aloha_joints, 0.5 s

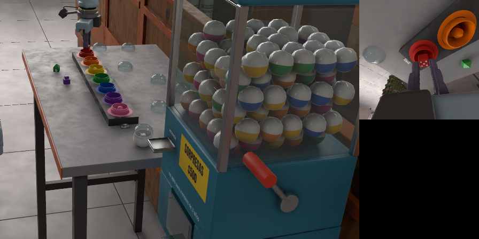R joints -52 51 -16 79 -1 61 42, 506 417 67, 0 0 -100, -44 -90 0, 19. Torso joints 541. Base. Camera 111 -1442 703, 34 83 -43, 94 -34 8
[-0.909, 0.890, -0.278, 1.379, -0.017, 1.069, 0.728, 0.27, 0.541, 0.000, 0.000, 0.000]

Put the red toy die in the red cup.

[-0.907, 0.912, -0.271, 1.386, -0.002, 1.034, 0.735, 0.24, 0.541, 0.000, 0.000, 0.000]
